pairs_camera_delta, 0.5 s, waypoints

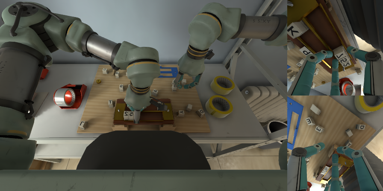R 168 -47 496, 0 58 81, 0 81 -58, 29, tips 0 -39 146, 12 7 146, -12 7 146. L -29 62 475, -12 57 81, -2 82 -58, 35, tips 0 43 146, 14 -8 146, -15 -8 146. Base. Head 0 54. Camera 1416, 0 -58 -81

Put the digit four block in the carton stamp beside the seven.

R: grip=-1 thumb thumb_x=+0 thumb_y=+0 thumb_z=+0 index index_x=+1 index_y=+0 index_z=+0 middle middle_x=+0 middle_y=+0 middle_z=+0 | L: position x=+0 y=-12 z=-13 rotation rx=-0.1 ry=-0.6 rz=-0.8 grip=-6 thumb thumb_x=+0 thumb_y=-4 thumb_z=+0 index index_x=-1 index_y=+1 index_z=+0 middle middle_x=+3 middle_y=+1 middle_z=+0 | base forward=+0 left=+0 turn_left=+0.0
